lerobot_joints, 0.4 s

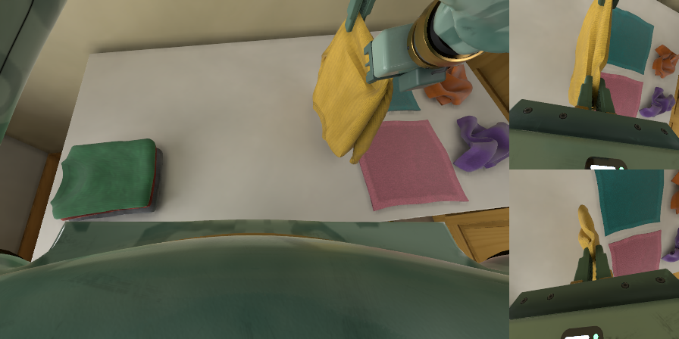R joints 121 34 -103 93 -122 111 15, 552 -198 1046, 16 -16 -97, 10 -98 18, 7. L joints 128 -24 -101 80 114 -88 140, 418 -216 1042, 51 -10 -86, 9 -98 17, 8. Torso joints 281. Base. Head 0 69. Camera 145 -1 1290, 36 0 -93, 0 -100 0
{"right_j1.pos": 120.5, "right_j2.pos": 33.6, "right_j3.pos": -103.0, "right_j4.pos": 93.3, "right_j5.pos": -121.6, "right_j6.pos": 110.8, "right_j7.pos": 15.2, "right_grip.pos": 7, "left_j1.pos": 128.1, "left_j2.pos": -24.0, "left_j3.pos": -100.6, "left_j4.pos": 80.2, "left_j5.pos": 114.0, "left_j6.pos": -88.5, "left_j7.pos": 140.4, "left_grip.pos": 7, "t1.pos": 281.0, "forward.pos": 0.0, "left.pos": 0.0, "turn_left.pos": 0.0, "pan.pos": 0.1, "tilt.pos": 68.8}

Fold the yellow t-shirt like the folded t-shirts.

{"right_j1.pos": 120.5, "right_j2.pos": 34.1, "right_j3.pos": -103.1, "right_j4.pos": 93.5, "right_j5.pos": -121.5, "right_j6.pos": 110.5, "right_j7.pos": 14.4, "right_grip.pos": 6, "left_j1.pos": 124.3, "left_j2.pos": -24.3, "left_j3.pos": -97.9, "left_j4.pos": 78.7, "left_j5.pos": 112.2, "left_j6.pos": -93.5, "left_j7.pos": 142.8, "left_grip.pos": 5, "t1.pos": 280.3, "forward.pos": 0.0, "left.pos": 0.0, "turn_left.pos": 0.0, "pan.pos": 0.1, "tilt.pos": 68.8}
